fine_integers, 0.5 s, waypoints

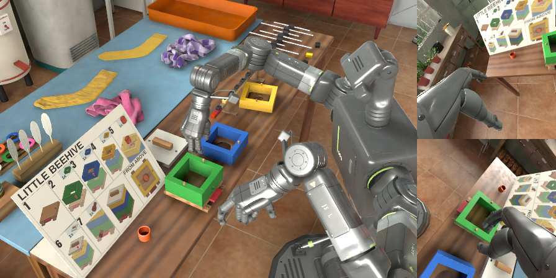R 524 -136 157, -16 -24 -96, 53 80 -29, 35, tips 15 22 124, 24 72 126, 6 71 125, -10 41 65, -22 40 58. L 444 245 266, 0 0 -100, -100 0 0, 96, tips 15 12 123, 23 -106 124, 6 -106 125, -10 -40 66, -21 -39 60. Base. Camera 586 841 1050, -6 -74 -67, -100 8 0
52380,-13583,15736,-8732,-28975,4288,3463,1506,2209,12441,2375,7213,12588,639,7131,12503,-1028,4128,6490,-2175,3956,5808,44406,24485,26631,22193,-22188,-5,9600,1511,1230,12299,2318,-10556,12428,595,-10617,12530,-991,-4015,6637,-2138,-3859,5994,0,0,0

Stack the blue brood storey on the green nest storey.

47224,-22398,10105,-8422,-29076,4298,3450,1497,2232,12441,2372,7220,12586,636,7138,12500,-1028,4024,6541,-2141,3953,5945,44390,24405,26649,22205,-22198,-14,9600,1506,1201,12308,2258,-10566,12423,550,-10619,12530,-1013,-4037,6694,-2117,-3857,5977,-11,-2,-2
